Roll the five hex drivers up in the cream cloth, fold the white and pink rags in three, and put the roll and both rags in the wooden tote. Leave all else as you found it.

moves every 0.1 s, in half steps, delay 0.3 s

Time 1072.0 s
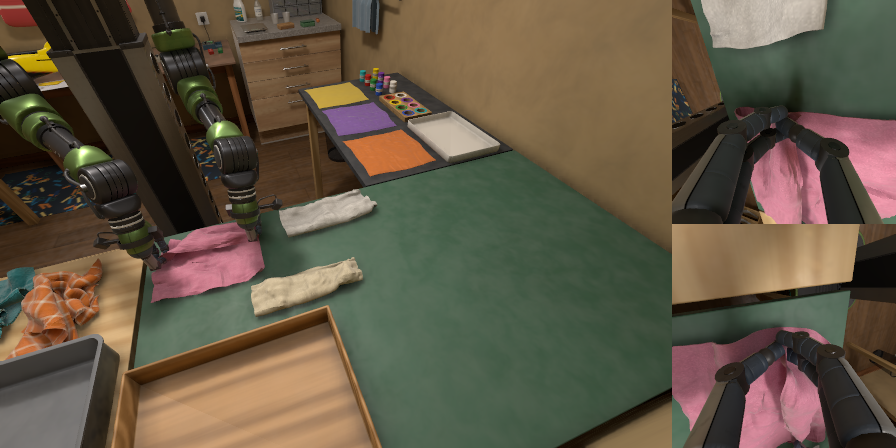C544 R385643366490595528470470590000t500495645i512500646m488505648e319555414 L440642386490595528515530406000t500500643i512495647m488502646e398563459

hold
L497498501
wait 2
Rt500524485i500484490m500477487 Lt500482488i500519490m500515491
Rt500510493i500497496m500491493 Lt500496496i500506495m500501496
Rt500492499i500513500m500508498 Lt500514501i500491499m500487500
Rt500486501i500515501m500513499 Lt500519503i500486500m500482501
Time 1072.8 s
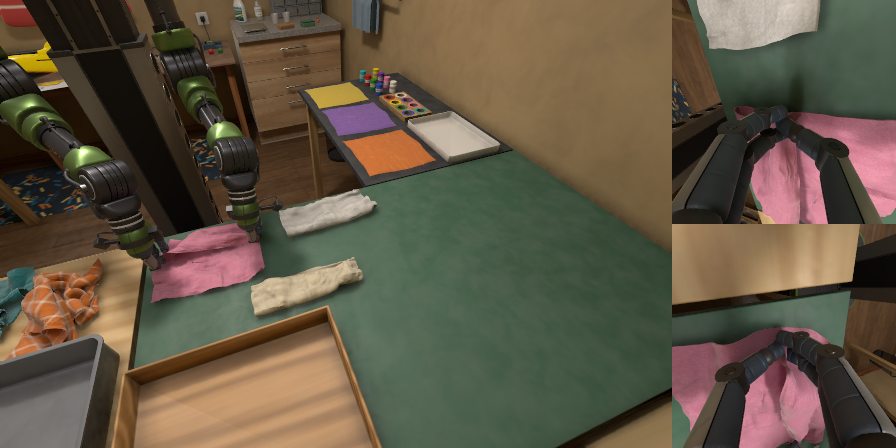C544 R385643366490595528470470590000t500495645i512500646m488505648e319555414 L440642386490595528515530406000t500500643i512495647m488502646e399563458

Rt500483502i500518502m500514500 Lt500519503m500483502
Rt500489501i500512501m500509500 Lt500511502
Rt500496500i500505500
Rt500501500
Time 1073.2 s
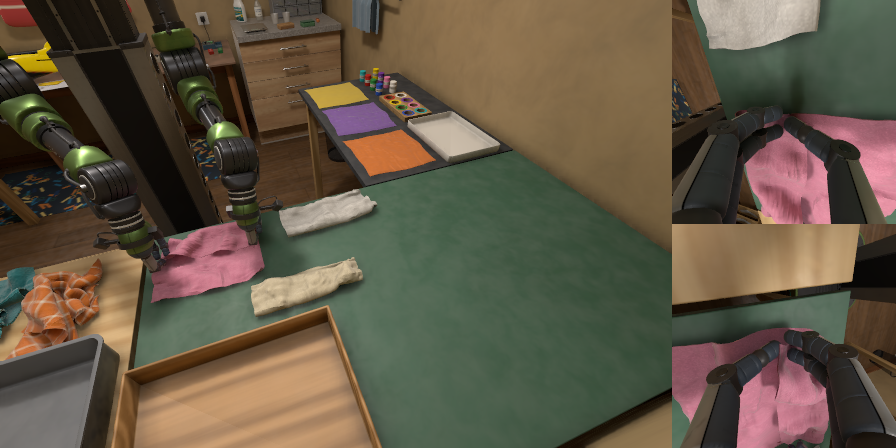C544 R385643366490595528470470590009t500486645i512511646m488513646e319555414 L440642386490595528515530406007t500513644i512487646m488489646e399563458

hold
Rt500501500m500499500
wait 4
R496496499 L498496499
R495492496 L501492496
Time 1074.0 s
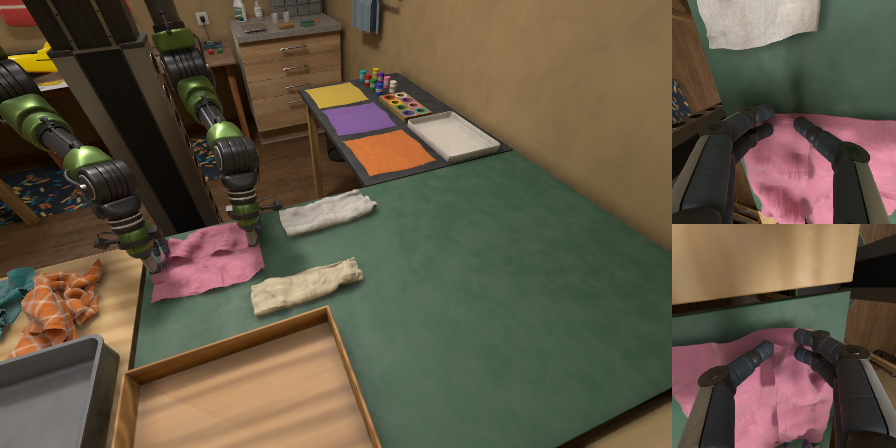C544 R385642366490595528470470590021t500480645i512519646m488518646e319555414 L440642386490595528515530406021t500519645i512482647m488481647e399563458

R494488492498500499500 L503488492499498497500
R495484490496500499500 L503484491
R496480488494502498500 L504480489495500496500
R498476487494502498500 L505476487492500497500
R501472485492500497500 L505470487491500497500
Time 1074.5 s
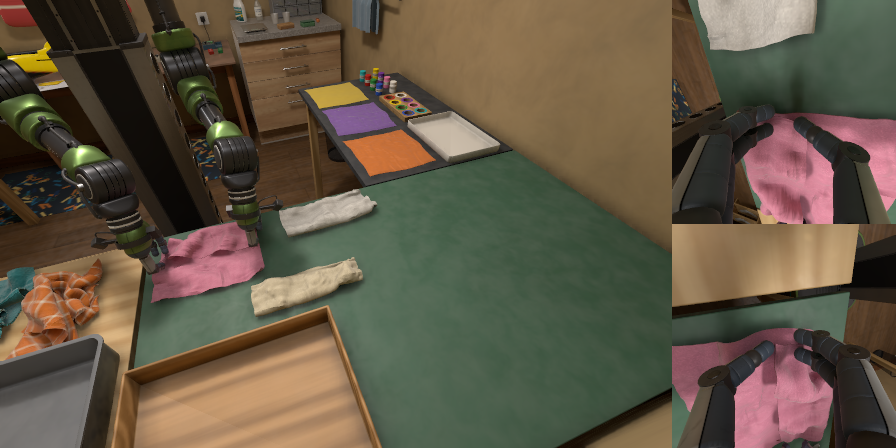C544 R385641365491596528470471591021t500480645i512519646m488518646e318555414 L441641385491595528515529406021t500519645i512482647m488481647e399562457

R503468486491500497500 L505466487491500497500
R503464486489500496500 L503464486489500496500
R503464486489500496500 L503464486489500496500
R503468486489500496500 L502468488491500497500
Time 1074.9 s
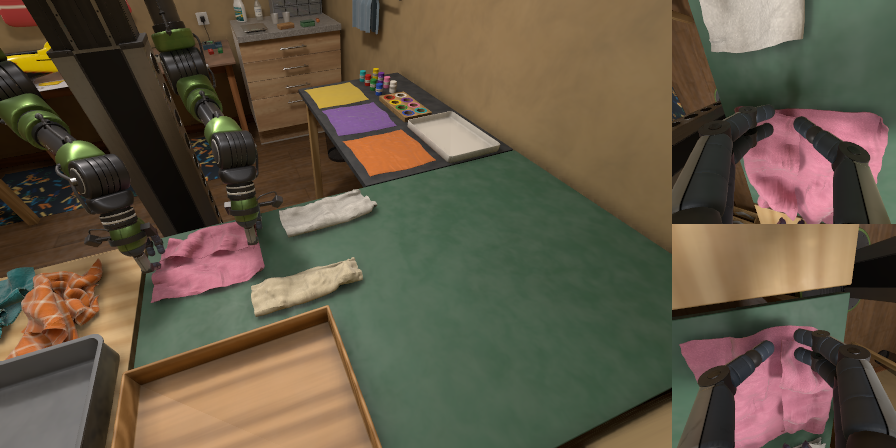C544 R385638363492597524470474592021t500480645i512519646m488518646e317556415 L442638382492597524516525405021t500519645i512482647m488481647e399563458

R501476490 L501474490492500497500
R500484494
R499492497498500499500
hold
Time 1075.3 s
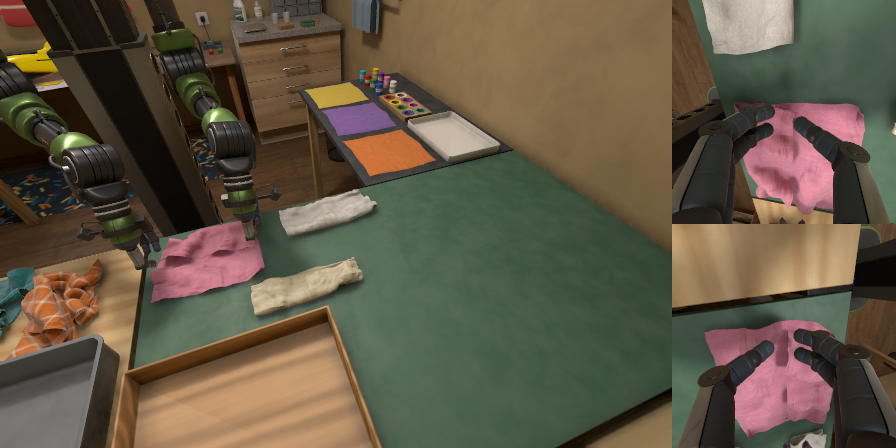C544 R386632360494598518469481593021t500480645i512519646m488518646e315557416 L443632380494598519516519403021t500519645i512482647m488481647e398563460

hold
R505498510496500499500t500495500i500504500m500505500 L494500504498500499500t500505500i500496500m500496500
R514500520494500498500t500492500i500507500m500508500 L488502509494500498500
R529502533492500497500 L479504516491500497500i500496500m500496500
R538504543489500496500 L473508522489500496500
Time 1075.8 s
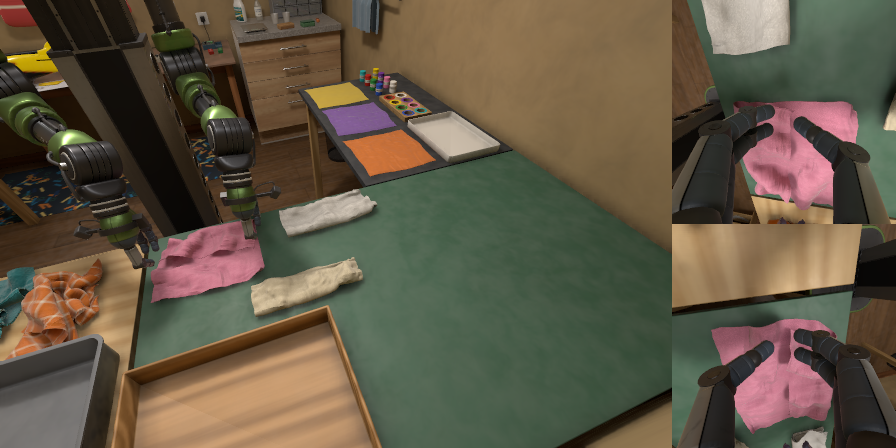C544 R386631360494598517469482593021t500480645i512519646m488518646e315557417 L443631379495598517516518403021t500519645i512482647m488481647e398563460

R542506549487500495500t500499500 L470508525487500495500
R545508552487500495500 L470512525487500495500
R543510551489500496500 L470514524489500496500
R542514549491500497500 L471518522491500497500
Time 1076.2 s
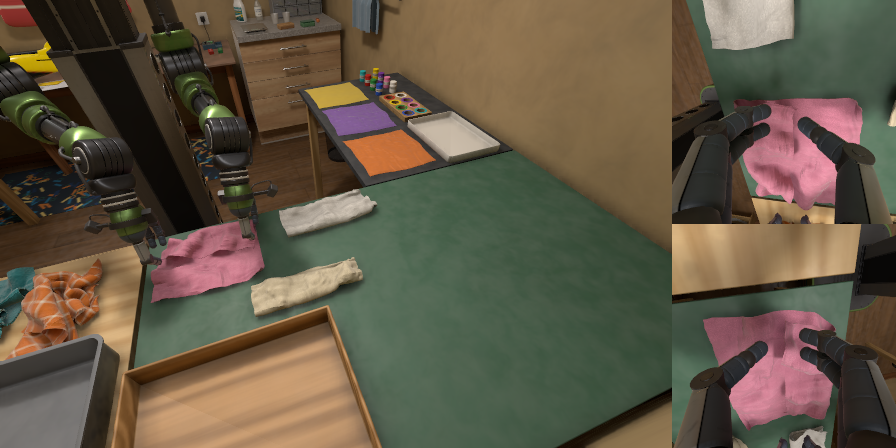C544 R390632364496599513469486594035t500473645i512525646m488525646e315557419 L441632381496599513516514402030t500524645i512477647m488477647e395564464

R539520546492500497500 L474524520492500497500
R536524542492500497500 L476528519494500498500
R528526535 L479528516494500498500
R518526528 L483528513
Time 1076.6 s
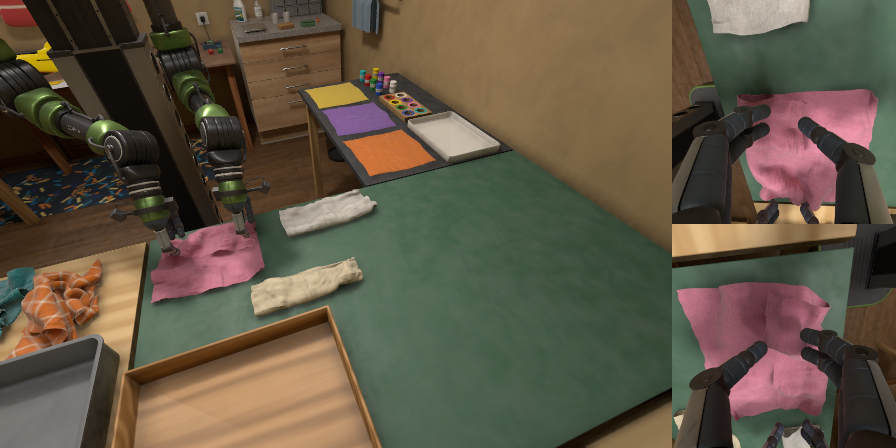C544 R397633372497600506469493595036t500473645i512526646m488526646e317557422 L436634385498600507517507402030t500524645i512477647m488477647e390565472

R509524516 L488524509
R502522507 L492520506
R495520502 L497518503
R492520499 L497516501
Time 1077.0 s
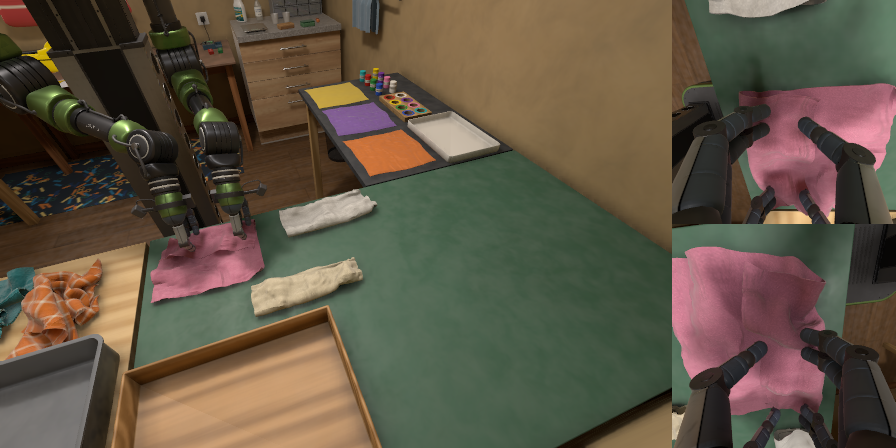C544 R403638378498600503469497595036t500473645i512526646m488526646e321556424 L433639387499600504517504401030t500524645i512477647m488477647e388565476

R488516498 L497514501
R484512497 L497508501
R480508495 L497504501
R477504494
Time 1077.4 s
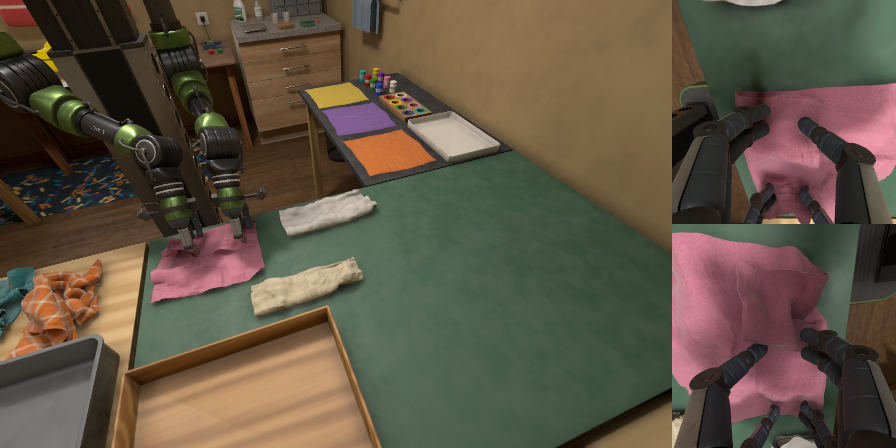C544 R403641378498600503469497595036t500473645i512526646m488526646e323555423 L432643388499600503517504401030t500524645i512477647m488477647e388565476

R473500493
R473498493
R471500492
R471500492
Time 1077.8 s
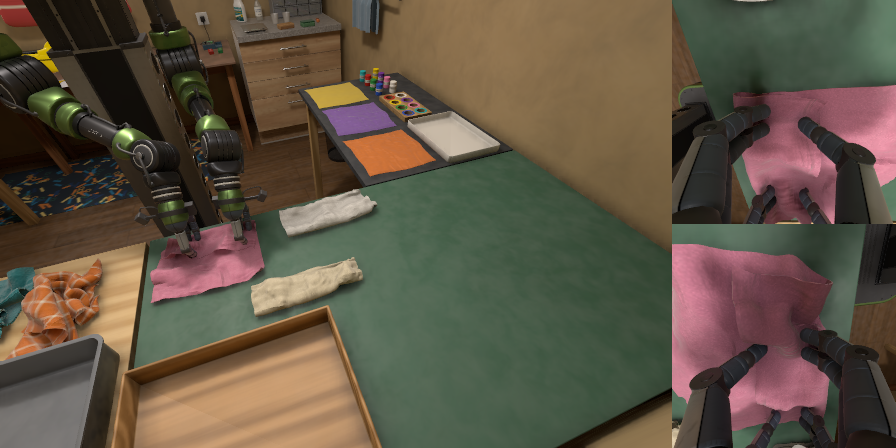C544 R400643378498600503469496595036t500473645i512526646m488526646e321556423 L432644388499600503517503401030t500524645i512477647m488477647e388565476

R471500492
R472500494
R472500494
R473498493
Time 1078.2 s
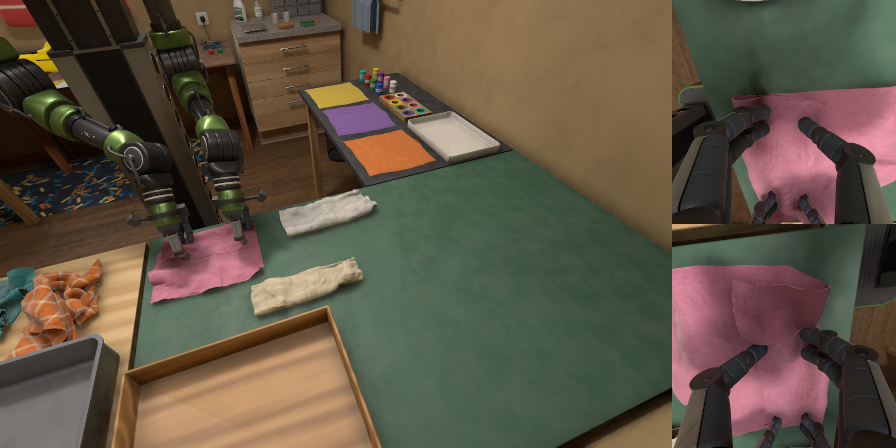C544 R396643376499600503469497595036t500473645i512526646m488526646e317558424 L432644388499600503517503401030t500524645i512477647m488477647e388565476

R471500492
R471498492
R471500492
R473500493
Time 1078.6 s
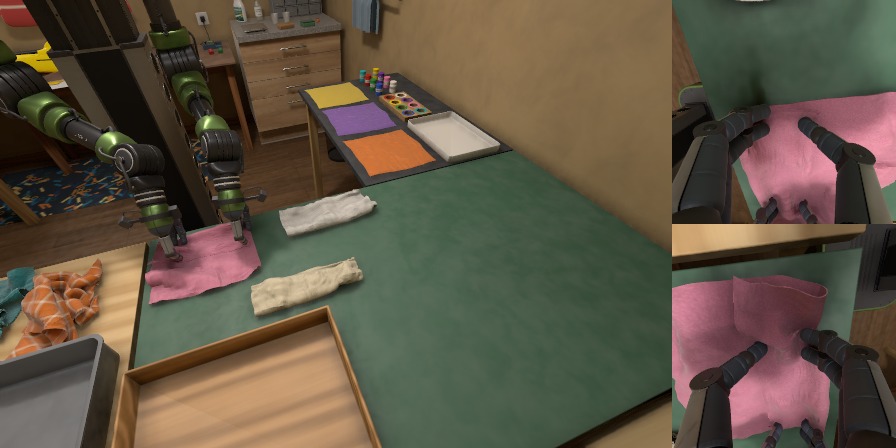C544 R392643375499600503469497595036t500473645i512526646m488526646e313559425 L432644388499600503517503401030t500524645i512477647m488477647e388565476

R477500494
R482498496
hold
R492500499
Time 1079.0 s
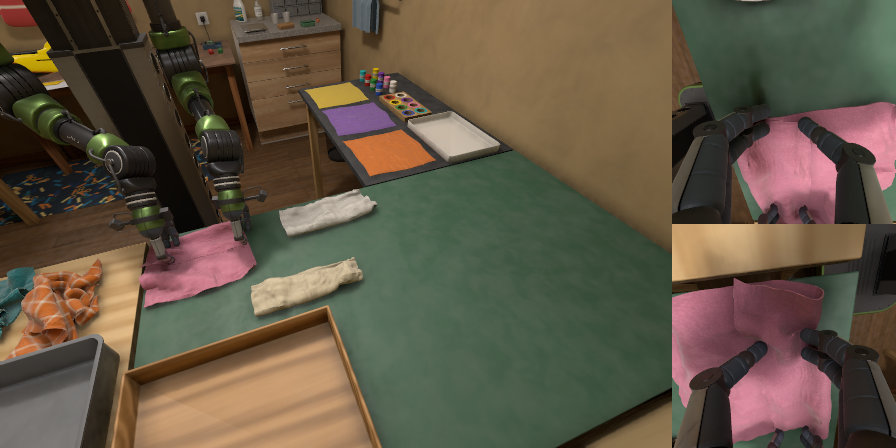C544 R387644373499600503469496595036t500473645i512526646m488526646e309560426 L432644388499600503517503401030t500524645i512477647m488477647e388565476

hold
hold
hold
hold
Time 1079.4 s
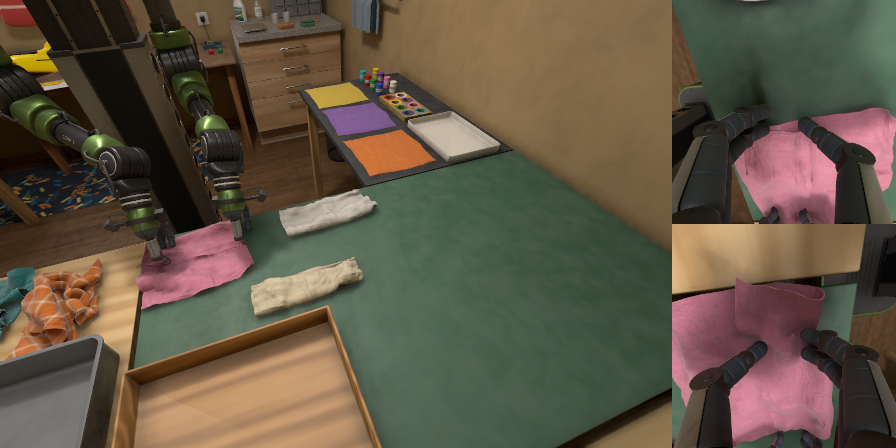C544 R385644373499600503469497595036t500473645i512526646m488526646e308561426 L432644388499600503517503401030t500524645i512477647m488477647e388565476

hold
L497494501
R499498502 L497488501
L496480501
L494474500
L486474497
L475478493
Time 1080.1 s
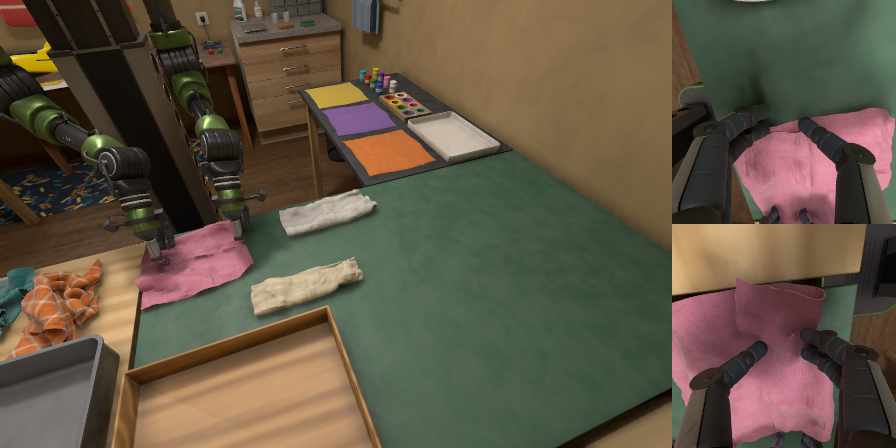C544 R385644372499600503469497595036t500473645i512526646m488526646e308561426 L432643388499600503517503401030t500524645i512477647m488477647e388565476

L459486490
L450494486
L452500487
L459504490
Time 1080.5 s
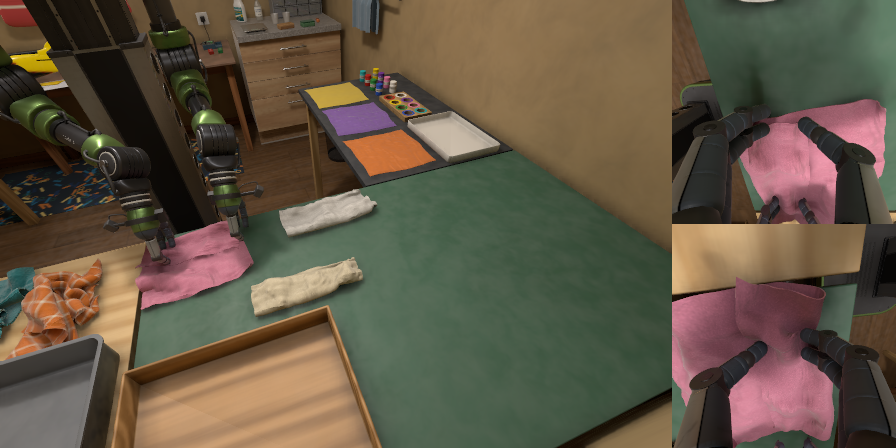C544 R385644373499600503469497595036t500473645i512526646m488526646e308561426 L430640387499600503517503401030t500524645i512477647m488477647e387565477

L472510494
L486516497
L494520500
L497520501
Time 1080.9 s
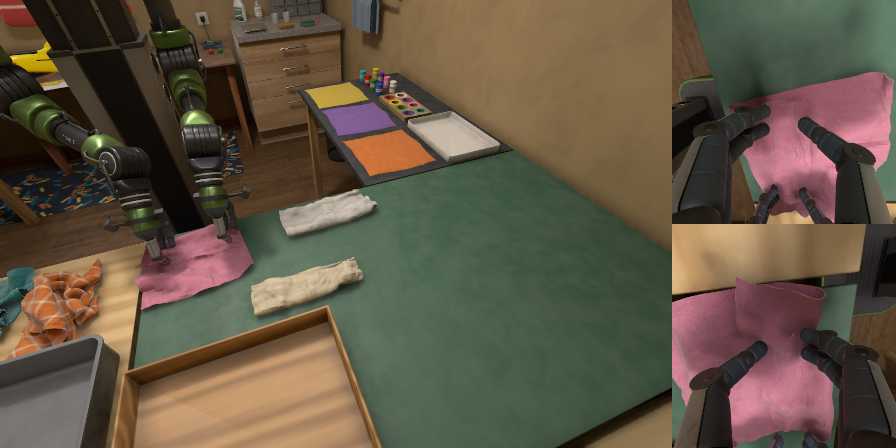C544 R385644373499600503469497595036t500473645i512526646m488526646e308561426 L423639385500600503517503401030t500524645i512477647m488477647e387564478

L497518501
L500512500
hold
L499502502
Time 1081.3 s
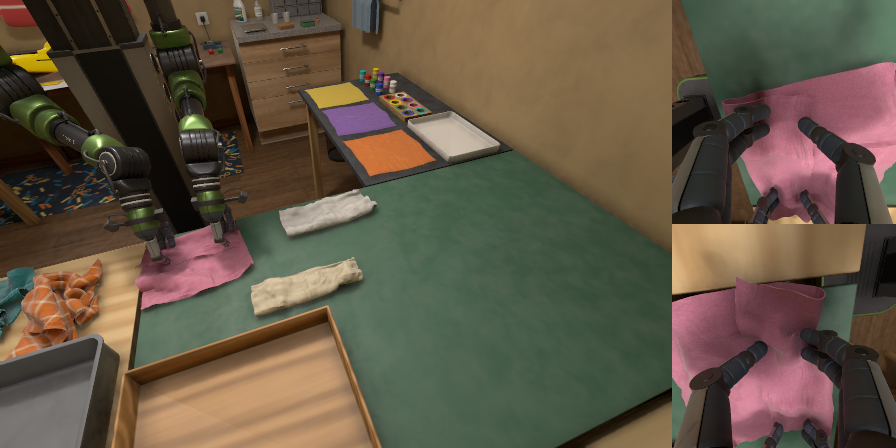C544 R385644373499600503469497595036t500473645i512526646m488526646e308561426 L421643385499600504517504401030t500524645i512477647m488477647e388564478

L497500501
hold
hold
R501500503 L501500503
R505500504 L505500504
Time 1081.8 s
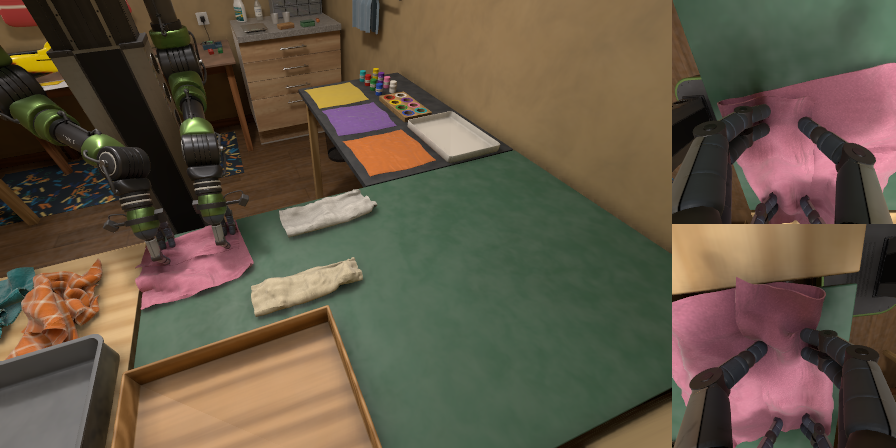C544 R385644373499600503469497595036t500473645i512526646m488526646e308561426 L421644385499600503517503401030t500524645i512477647m488477647e388564477

R511500506 L513498507
R514498507 L517498506
R516498508 L519498507
R519498507 L519498507
R519500507 L520498509
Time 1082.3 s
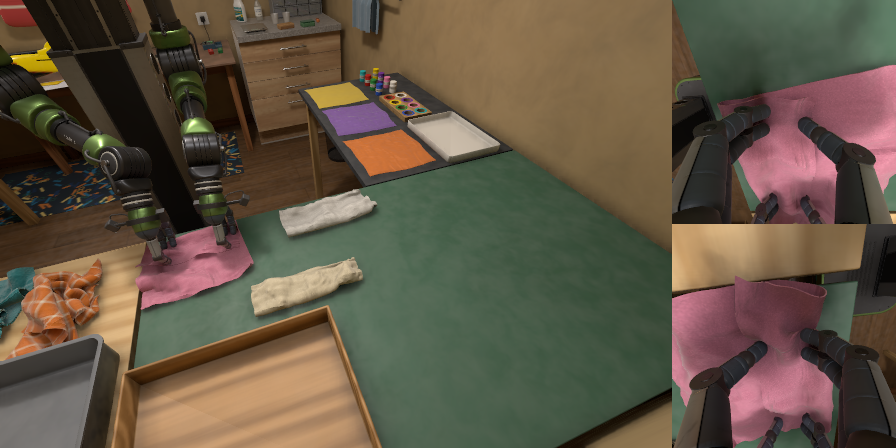C544 R386644373499600503469497595036t500473645i512526646m488526646e308561426 L422644385499600503517503401030t500524645i512477647m488477647e388564477

R519500507 L520498509
R518500509 L520500509
R518498509 L518500509
R518498509 L518498509
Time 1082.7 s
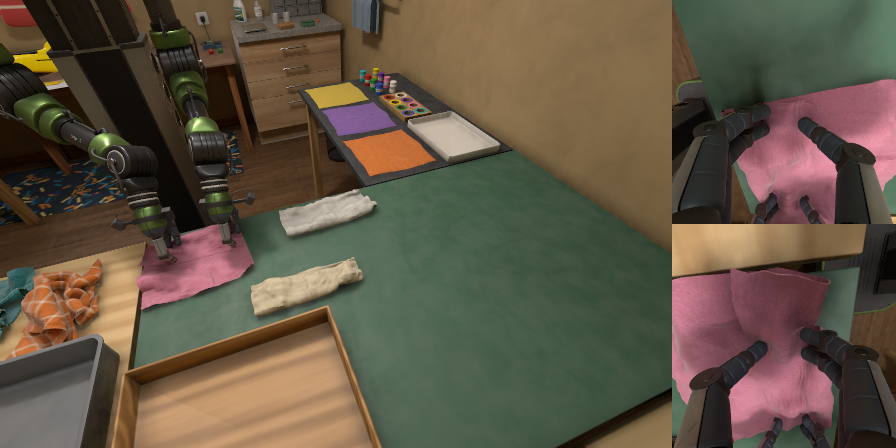C544 R389644374499600503469497595036t500473645i512526646m488526646e311560425 L426644386499600503517503401030t500524645i512477647m488477647e388565477

R519498507 L518498509
R517500506 L517498506
R513500507 L513500505
hold
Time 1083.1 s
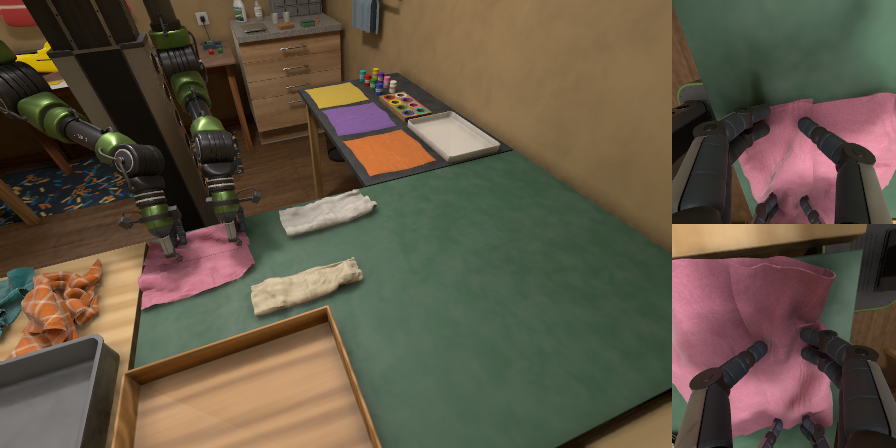C544 R393644375499600503469497595036t500473645i512526646m488526646e314559425 L429644387499600503517503401030t500524645i512477647m488477647e388565476

hold
hold
L499498502
hold
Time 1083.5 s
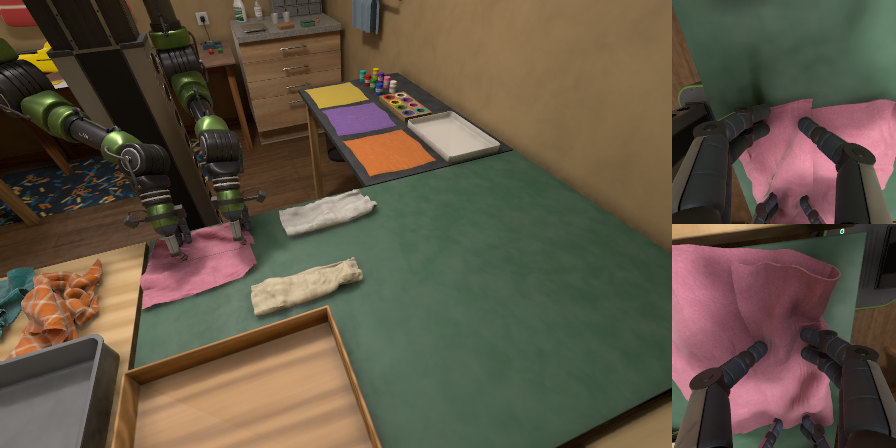C544 R395644376499600503469497595036t500473645i512526646m488526646e316558424 L432644388499600503517503401030t500524645i512477647m488477647e388565476

hold
Lt500500501
Rt500503500i500497500m500497500
R498494499t500509498i500494499m500494499 L497494501
R499490497500498500500t500518494i500487497m500487497 L498490499
R499482496500496500500t500522491i500483495m500483495 L499484497
R499476496501494498500t500513495i500488497m500489497 L499478496t500500499
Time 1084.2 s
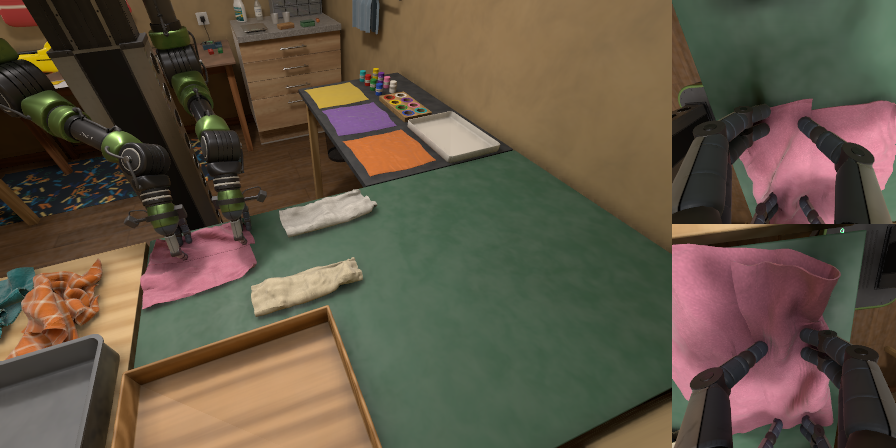C544 R395644376499600503469497595033t500474645i512525646m488525646e316558424 L432644388499600503517503401030t500524646i512477647m488477647e388565476

R498472495501494498500t500502501i500496500m500496500 L500474494
R496472492500494500500t500496504i500501502m500502502 L501472492502500501500
R495472483502494501500t500494504i500503502 L502474488
R495474473t500484505i500512503m500512503 L505474480
